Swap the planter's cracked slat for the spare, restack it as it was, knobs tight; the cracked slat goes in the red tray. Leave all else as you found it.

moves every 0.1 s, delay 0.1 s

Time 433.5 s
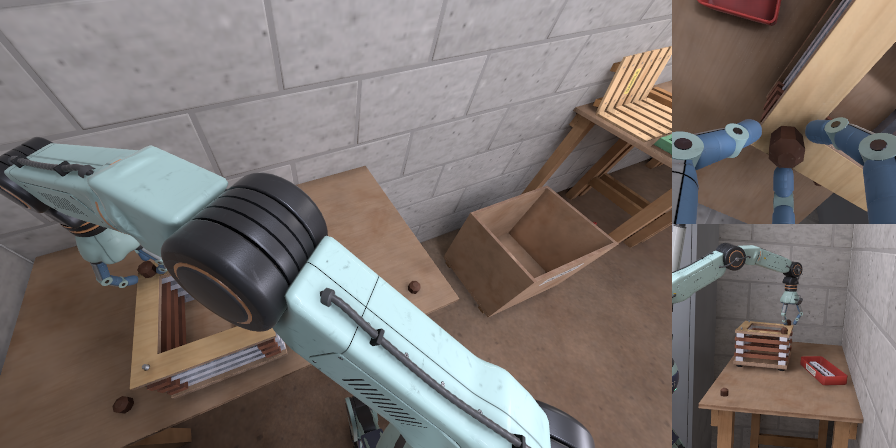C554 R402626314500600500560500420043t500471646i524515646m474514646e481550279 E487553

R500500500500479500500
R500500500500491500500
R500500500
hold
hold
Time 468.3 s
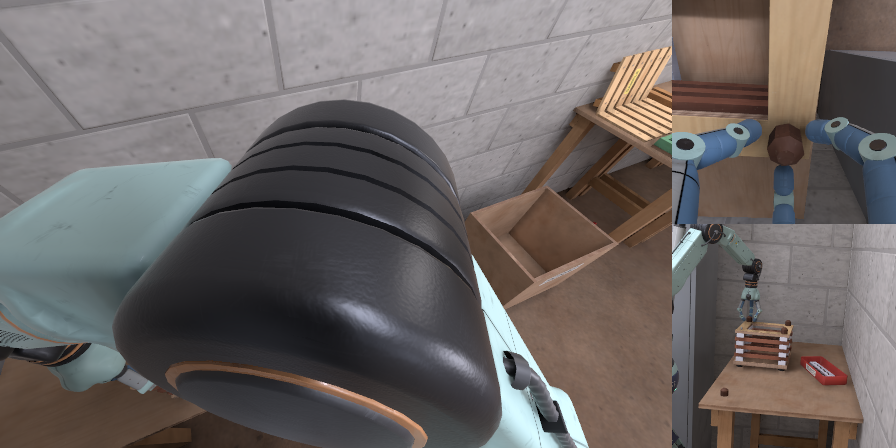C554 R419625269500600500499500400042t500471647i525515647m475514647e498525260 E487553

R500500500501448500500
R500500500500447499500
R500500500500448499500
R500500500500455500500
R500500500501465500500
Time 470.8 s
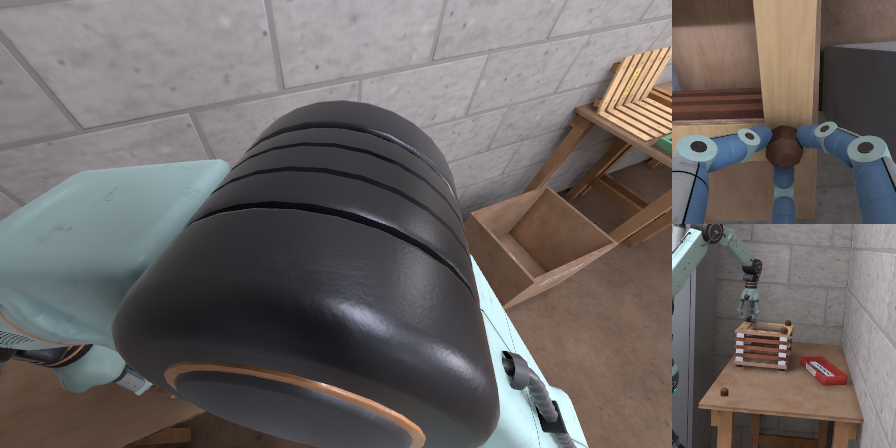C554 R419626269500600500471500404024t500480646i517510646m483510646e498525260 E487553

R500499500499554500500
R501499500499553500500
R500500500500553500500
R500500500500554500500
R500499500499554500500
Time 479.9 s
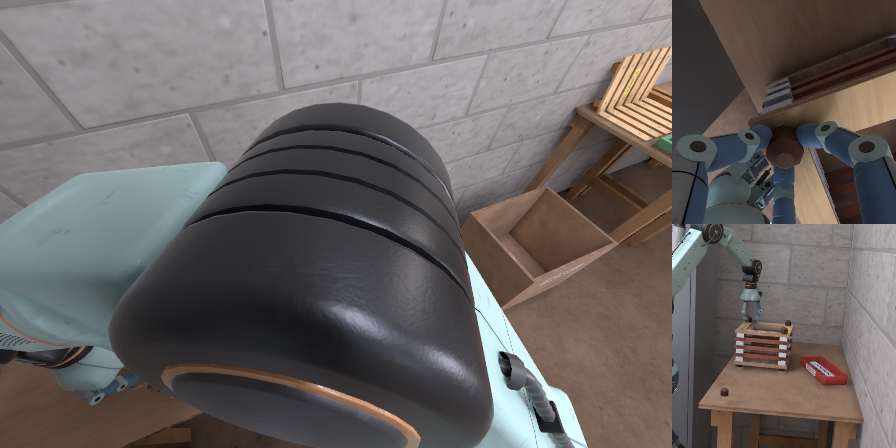C554 R419626269500600500554500584024t500480646i518510646m483510645e497525260 E487553

Ri492497496m507496497
Rt500508497i491495496m509495496
Rt500506497i493496496m508496496
R500499500t500502499i498499499m503499499
R500498500501498500500t500499500i501501500m499501500
Rt500497500i503502500m497502500
R500498501500498500500t500495500i504502500m496503500
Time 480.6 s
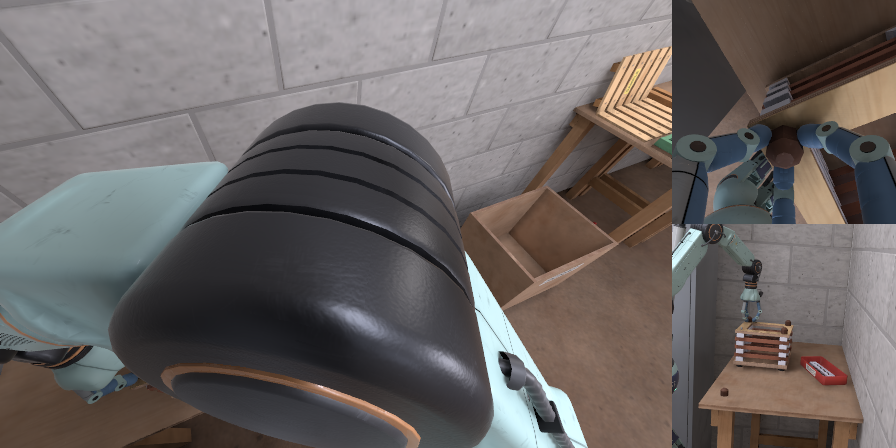C554 R419626269500600500555500583026t500479646i518511646m482510646e497525260 E487553

Rt500492500i507503500m494504500
R500500500500496500500t500494500i505502500
R500500499500484500500
R500500500500471500500i501501500
R500500500500459500500
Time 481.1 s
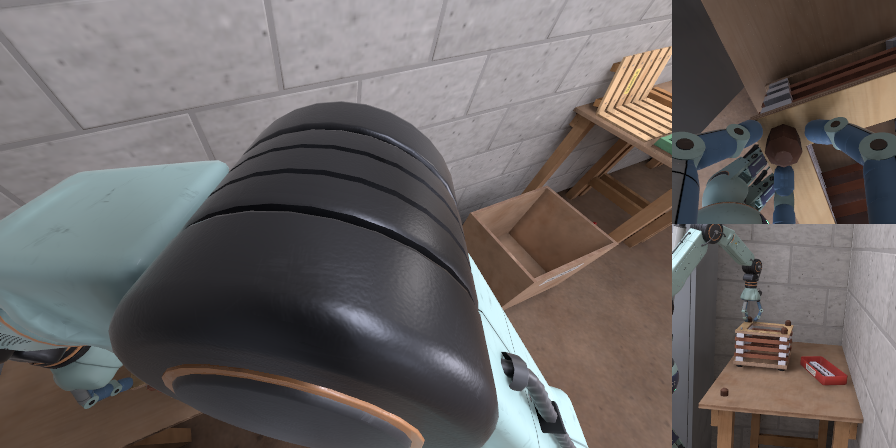C554 R419626269500600500545500589042t500471646i525514646m475515646e498525260 E487553

R500500500501452500500i500500501
R500500500501449500500i500500501
R500500500500446500500
R500500500500447500500
R500500500500447500500
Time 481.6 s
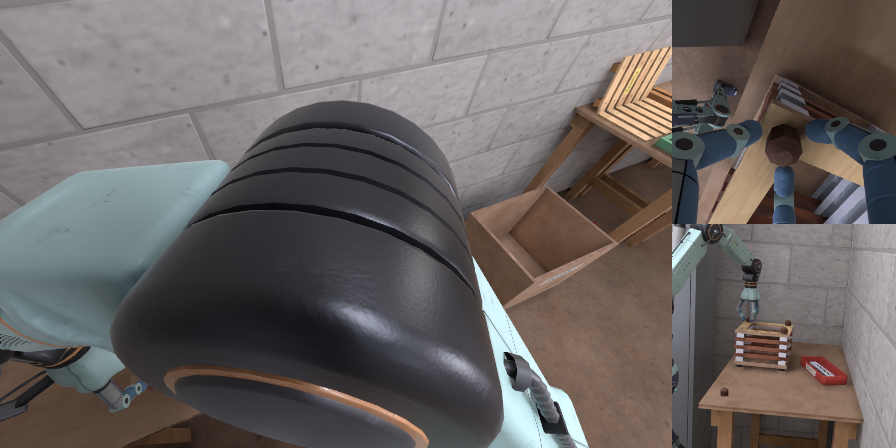C554 R419626269500600500459500591042t500471646i525514647m475515646e498525260 E487553

R500500500501447499500
R500500500501448500500
R500500500500447500500
R500500500500447500500
R500500500501447500500
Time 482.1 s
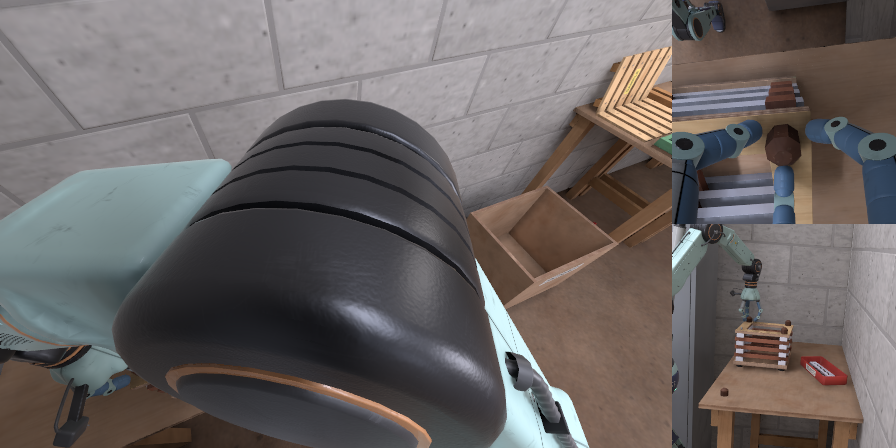C554 R419626269500600500401500515042t500471646i525514647m475515646e498525260 E487553

R500500500501447500500
R500500500501447499500
R500500500501447499500
R500500500500447500500
R500500500500448500500
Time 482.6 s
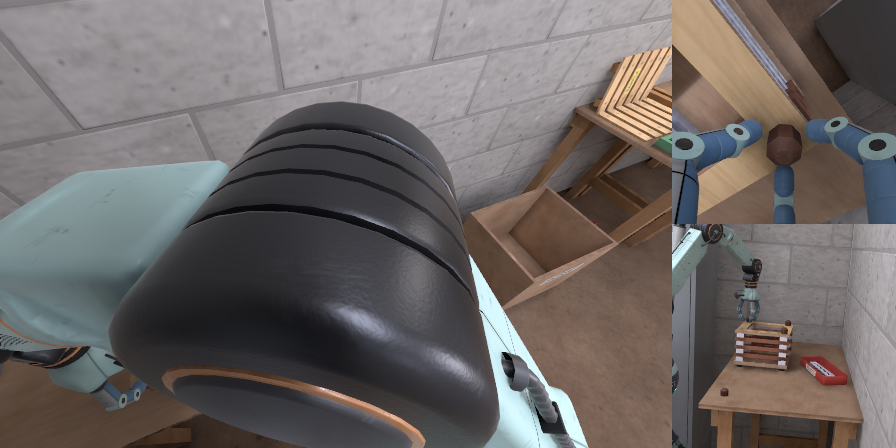C554 R419626269500600500435500424042t500471646i525514647m475515646e498525260 E487553

R500500500501447500500
R500500500501447500500
R500500500500447500500
R500500500500447500500
R500500500501448500500
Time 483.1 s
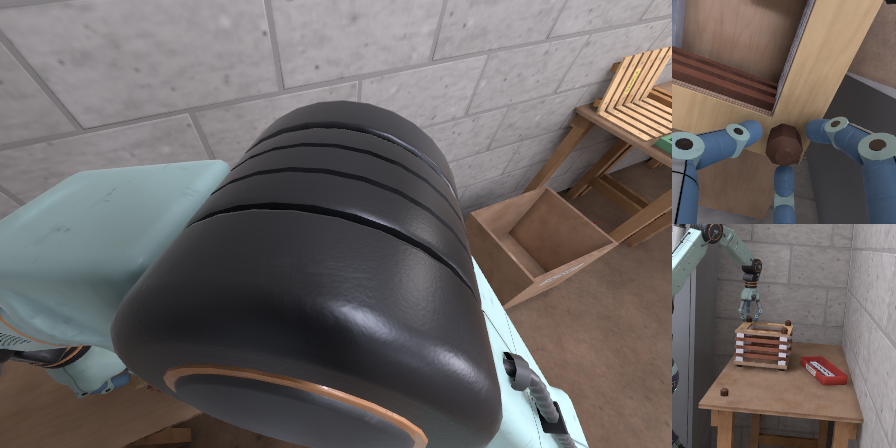C554 R419626269500600500538500407042t500471646i525514647m475515646e498525260 E487553

R500500500501449500500
R500500500500455500500
R500500500500464500500
R500500500500478500500
R500500500500491500500
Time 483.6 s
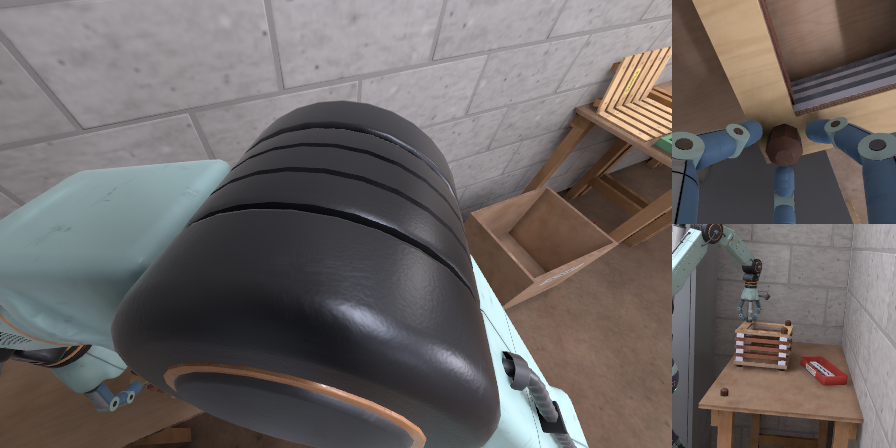C554 R419626269500600500591500460042t500471646i525514647m475515646e498525260 E487553

hold
hold
Rt500505501i495497500m505497501
R500500500500501500500t500509501m509495501
R500501500500502500500t500504500i495497500m504498500
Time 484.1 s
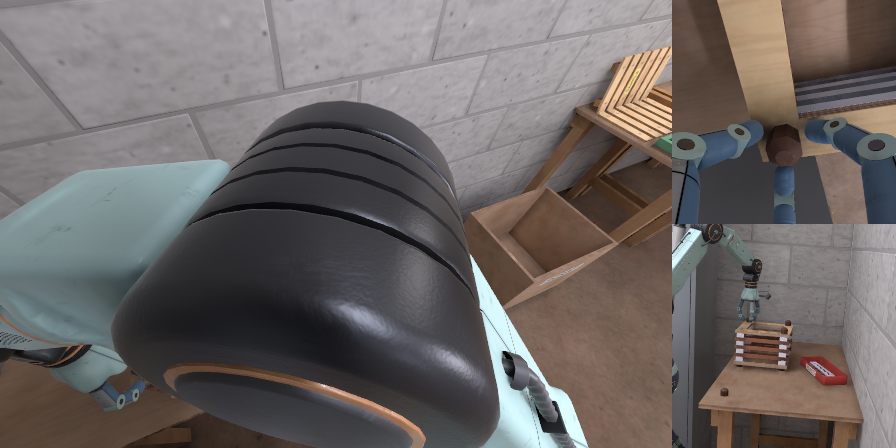C554 R419626269500600500594500467035t500475647i522513647m478513647e498525260 E487553

R500501500500502500500t500505500i495497500m505497500
R500501500500502500500t500506498i492495497m508495497
R500501500500504500500t500503500i497498500m503498500
R500501500500514500500t500508496i489494494m511494494
R500500501500527500500t500515493i480489489m519488489
